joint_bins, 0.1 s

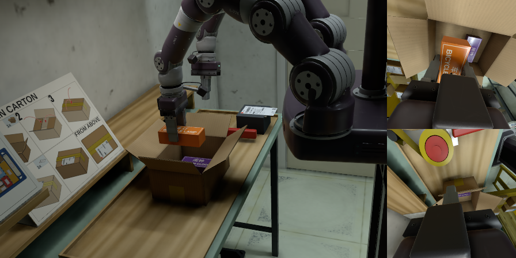R joints 26 36 21 88 21 42 54, 452 -320 212, 2 26 -97, -99 11 1, 0. L joints -28 43 18 80 0 41 22, 468 -30 204, -1 1 -100, -11 -99 -1, 52. Torso joints 785. Base. Camera 68 1061 740, 28 -87 -41, -96 -26 -9

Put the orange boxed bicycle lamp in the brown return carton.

128 128 128 128 128 128 128 0 128 138 131 123 128 120 128 113 128 128 128 128
